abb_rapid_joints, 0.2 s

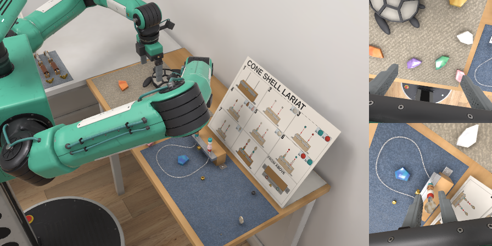R joints 121 26 -127 101 -65 66 102, 580 -131 132, 0 -1 -100, 67 75 -1, 28. L joints 98 35 -84 111 -81 97 -98, 516 111 197, 1 0 -100, 10 -100 0, 110. Torso joints 551. Base. Camera 147 -953 1025, 31 65 -70, 91 -42 1
T_ROB_R: MoveAbsJ [121.2,26.5,-127.1,101.1,-64.9,65.7,101.7], vmax, fine, tool0;
T_ROB_R: g_MoveTo 27.7;
T_ROB_L: MoveAbsJ [97.8,35.0,-84.2,110.6,-80.9,97.0,-97.9], vmax, fine, tool0;
T_ROB_L: g_MoveTo 110.0;
Set_torso [551.4];
Set_base [0.0,0.0,0.0];

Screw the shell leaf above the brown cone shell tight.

T_ROB_R: MoveAbsJ [120.6,27.0,-126.3,101.2,-66.2,66.4,95.3], vmax, fine, tool0;
